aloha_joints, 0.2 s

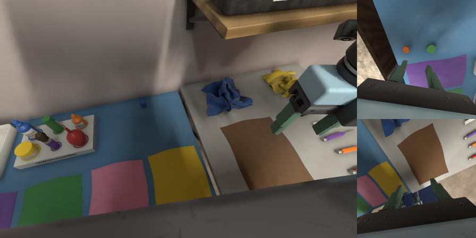R joints 131 64 -73 142 114 -102 89, 313 -250 232, 2 0 -100, -15 -99 0, 70. L joints 128 136 -98 119 -96 92 -125, 140 618 78, -2 -1 -100, 95 -32 -1, 48. Torso joints 368. Base. Head -8 56. Camera 198 -10 478, 55 -8 -83, -14 -99 0
[2.241, 2.369, -1.709, 2.082, -1.678, 1.611, -2.175, 0.44, 2.291, 1.122, -1.275, 2.471, 1.990, -1.784, 1.554, 0.64, 0.368, 0.000, 0.000, 0.000, -0.139, 0.976]

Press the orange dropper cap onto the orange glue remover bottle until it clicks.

[2.249, 2.417, -1.743, 2.012, -1.705, 1.579, -2.229, 0.44, 2.288, 1.122, -1.277, 2.471, 1.987, -1.784, 1.554, 0.64, 0.369, 0.000, 0.000, 0.000, -0.140, 0.975]
